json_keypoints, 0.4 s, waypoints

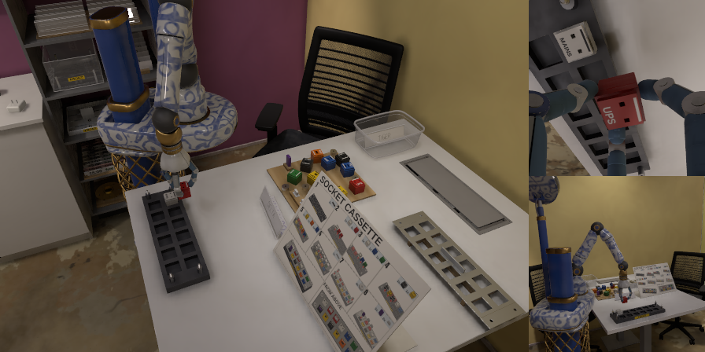R 136 -334 122, 2 1 -100, 96 -27 2, 43, tips 0 -29 146, 26 15 146, -25 15 146. Base. Camera 578 -1228 962, -15 75 -64, 98 18 -2
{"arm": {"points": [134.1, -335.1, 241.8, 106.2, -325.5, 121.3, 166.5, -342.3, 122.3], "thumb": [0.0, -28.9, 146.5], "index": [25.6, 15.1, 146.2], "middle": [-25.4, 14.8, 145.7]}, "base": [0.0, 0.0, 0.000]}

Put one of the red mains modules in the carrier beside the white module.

{"arm": {"points": [103.1, -350.0, 194.2, 81.3, -344.9, 73.9, 128.2, -355.0, 74.6], "thumb": [0.0, -16.5, 141.9], "index": [11.4, 5.4, 140.2], "middle": [-12.4, 4.8, 140.7]}, "base": [0.1, 0.0, 0.000]}
